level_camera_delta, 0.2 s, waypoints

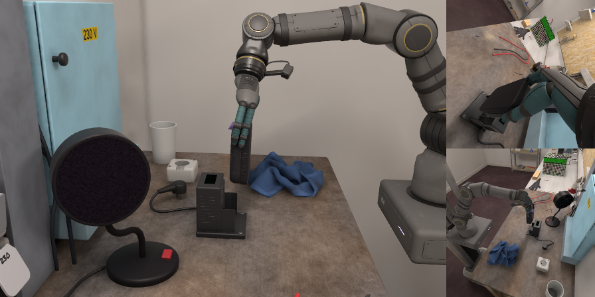R 39 241 818, -17 99 3, -13 0 -99, 67, tips 12 -1 105, 16 79 107, 3 78 105. Camera 447, 0 31 95, 100 -1 0

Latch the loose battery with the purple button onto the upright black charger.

R486496503500495501485t502551490i500471500m501478496
